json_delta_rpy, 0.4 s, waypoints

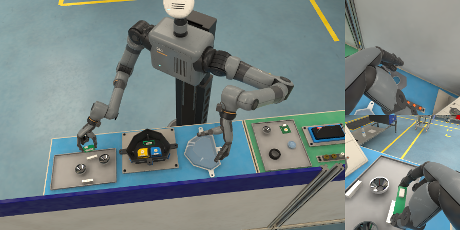R 607 -231 952, 34 37 -87, 67 -74 -5, 31, tips 14 14 123, 26 78 125, 6 45 64, -13 42 57. L 452 371 1288, 56 -50 -66, -29 -86 41, 96, tips 17 13 122, 29 -106 123, 6 -107 125, -18 -107 121. Base. Camera 992 561 2322, -47 -31 -82, -53 85 -2

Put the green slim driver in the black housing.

{"right": {"position": {"x": -33.4, "y": 37.6, "z": 11.3}, "rotation": {"roll": 0.2, "pitch": 0.2, "yaw": 27.7}, "grip": 0.17, "thumb": {"thumb_x": 7.3, "thumb_y": 33.0, "thumb_z": -8.0}, "index": {"index_x": -3.0, "index_y": -33.1, "index_z": -10.0}, "middle": {"middle_x": 0.0, "middle_y": -0.5, "middle_z": 0.6}, "ring": {"ring_x": 0.0, "ring_y": 1.0, "ring_z": -1.0}}, "left": {"position": {"x": -0.2, "y": 0.0, "z": 0.1}}}
